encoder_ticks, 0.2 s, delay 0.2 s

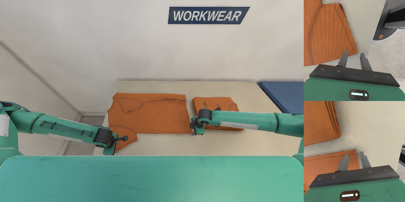R joints 62 61 -104 120 -124 66 -21, 392 -291 38, -1 0 -100, -100 1 1, 37. L joints 69 54 -125 135 41 -66 6, 281 229 43, 0 0 -100, -100 1 0, 38. Torso joints 754. Base. Head 0 53. Camera 129 -1 737, 60 0 -80, 0 -100 0
2754,2745,863,3417,641,2795,1807,37,2835,2658,625,3579,2512,1294,2114,38,754,0,0,2048,2048,2647

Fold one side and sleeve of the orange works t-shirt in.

2753,2745,862,3415,640,2793,1806,37,2822,2660,622,3581,2494,1293,2120,38,754,0,0,2048,2048,2646
